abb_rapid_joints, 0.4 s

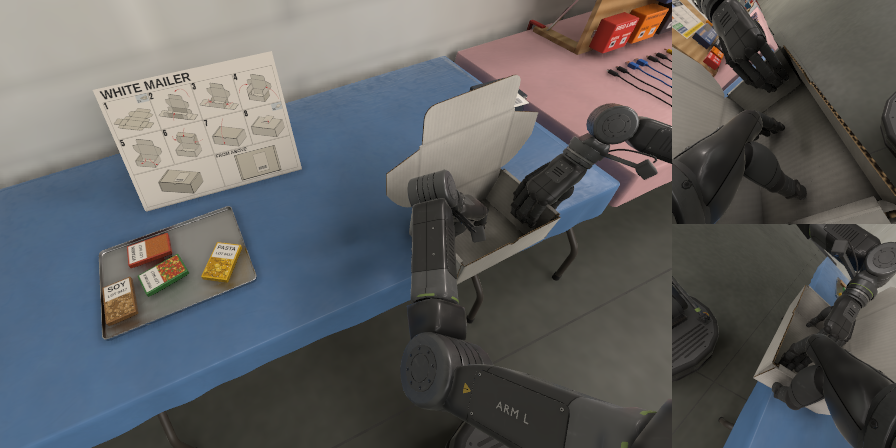R joints 49 31 -50 86 80 -78 -55, 466 -105 809, 0 -4 -100, -5 100 -4, 23, tips 16 30 123, 21 68 125, 4 68 125, -12 78 122, -28 66 110. L joints 43 16 -37 75 64 -77 -53, 509 52 775, 1 -2 -100, -14 99 -2, 94, tips 15 8 124, 20 -100 126, 4 -103 124, -12 -105 121, -28 -100 104. Torso joints 285. Base. Camera 141 470 1454, 60 -20 -77, -39 -92 -6
T_ROB_R: MoveAbsJ [49.0,30.7,-49.8,86.1,80.3,-78.5,-54.7], vmax, fine, tool0;
T_ROB_R: g_MoveTo 23.3;
T_ROB_R: Set_thumb [15.7,30.0,123.3];
T_ROB_R: Set_index [20.9,68.1,125.4];
T_ROB_R: Set_middle [4.2,68.5,125.1];
T_ROB_R: Set_ring [-12.0,78.3,121.6];
T_ROB_R: Set_little [-28.0,65.5,109.5];
T_ROB_L: MoveAbsJ [43.0,15.8,-37.2,74.5,64.4,-76.7,-53.2], vmax, fine, tool0;
T_ROB_L: g_MoveTo 94.1;
T_ROB_L: Set_thumb [15.4,7.8,124.0];
T_ROB_L: Set_index [20.4,-99.7,126.1];
T_ROB_L: Set_middle [3.7,-103.1,124.4];
T_ROB_L: Set_ring [-12.2,-104.7,121.4];
T_ROB_L: Set_little [-27.6,-100.4,104.4];
Set_torso [284.5];
Set_base [0.0,0.0,0.0];

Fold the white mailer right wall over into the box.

T_ROB_R: MoveAbsJ [51.7,28.6,-53.0,86.5,75.7,-81.0,-50.2], vmax, fine, tool0;
T_ROB_R: g_MoveTo 14.8;
T_ROB_R: Set_thumb [15.7,30.5,121.8];
T_ROB_R: Set_index [20.8,70.1,125.3];
T_ROB_R: Set_middle [4.1,71.5,125.1];
T_ROB_R: Set_ring [-11.9,77.0,121.6];
T_ROB_R: Set_little [-28.0,68.6,109.5];
T_ROB_L: MoveAbsJ [43.0,15.7,-37.7,73.8,63.9,-76.9,-53.2], vmax, fine, tool0;
T_ROB_L: g_MoveTo 95.7;
T_ROB_L: Set_thumb [15.2,8.5,124.3];
T_ROB_L: Set_index [20.5,-103.1,124.7];
T_ROB_L: Set_middle [3.6,-103.9,125.0];
T_ROB_L: Set_ring [-12.1,-104.9,121.3];
T_ROB_L: Set_little [-28.2,-103.0,102.8];
Set_base [0.0,0.1,0.0];
